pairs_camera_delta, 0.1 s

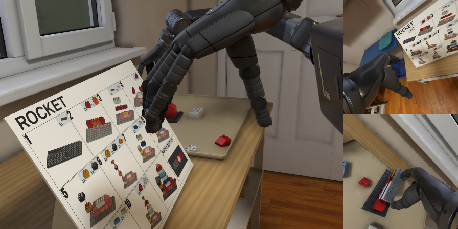R -60 -105 1202, 11 95 29, -95 2 30, 82, tips 15 -1 125, 23 97 125, 6 95 126, -10 40 66, -21 39 59. L 42 2 384, 3 95 32, 99 0 -10, 96, tips 15 12 123, 21 -106 124, 4 -106 125, -13 -107 122, -28 -104 102. Base. Camera 406, -3 -95 -32

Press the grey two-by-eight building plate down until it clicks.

R: position x=-1 y=-4 z=+0 rotation rx=-0.1 ry=+0.6 rz=-1.8 grip=-1 thumb thumb_x=+0 thumb_y=+0 thumb_z=+0 index index_x=+0 index_y=-3 index_z=+1 middle middle_x=+1 middle_y=+0 middle_z=+1 ring ring_x=+0 ring_y=+0 ring_z=+0 little little_x=+0 little_y=+0 little_z=+0 | L: position x=-1 y=+0 z=+1 rotation rx=-0.1 ry=+0.0 rz=-0.1 | base forward=+0 left=+0 turn_left=+0.0
